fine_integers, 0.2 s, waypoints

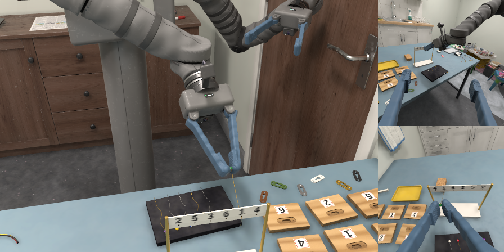R 677 78 969, 82 1 -57, 2 -100 0, 4. L 351 346 1065, 57 -78 -26, -80 -60 1, 124. Camera 1124 -150 1379, -80 27 -54, 33 95 -1
67746,7804,96916,-27806,-237,-14523,445,35118,34563,106499,19061,-9456,14541,12400

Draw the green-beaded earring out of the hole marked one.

67647,7730,96729,-27810,-236,-14521,154,35120,34564,106498,19061,-9456,14541,12400
